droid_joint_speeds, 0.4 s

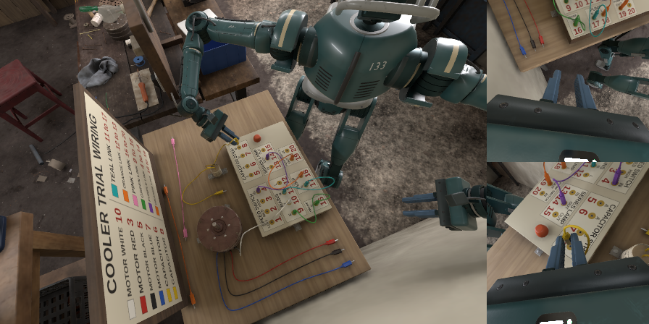R joints 82 90 -98 109 138 -65 -88, 348 -299 863, 0 77 -63, 100 -1 -2, 12. L joints 99 75 -87 110 118 -78 -44, 420 263 980, 9 -51 -85, -98 -19 0, 25. Torso joints 306. Base. Camera 698 -46 1598, -35 -23 -91, -40 91 -8

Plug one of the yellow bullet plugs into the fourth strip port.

[-0.02, 0.00, -0.01, 0.00, 0.00, 0.03, -0.02, 1.00, 0.00, 0.00, 0.00, 0.00, 0.00, 0.00, 0.00, 0.77, 0.000, 0.000, 0.000, 0.000]
